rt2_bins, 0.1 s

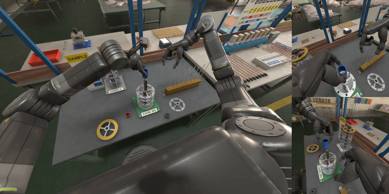R 453 -322 339, -35 35 -87, 71 71 0, 29, tips 15 16 125, 15 77 126, 6 43 74, -10 40 66, -22 39 59. L 449 -170 341, -12 -49 -87, -97 23 0, 17, tips 16 -23 124, 15 -67 125, 7 -44 68, -10 -41 61, -22 -40 55. Base. Head -21 54. Camera 66 -29 685, 53 -21 -82, -36 -93 0

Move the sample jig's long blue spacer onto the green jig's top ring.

0 128 128 128 128 128 128 178 128 128 128 128 128 128 128 128 128 128 128 128 128 128 128 128 127 124 128 128 128 249 128 126 128 128 129 128 128 128 128 128 128 128 128 128 128 128 128 128 128 128
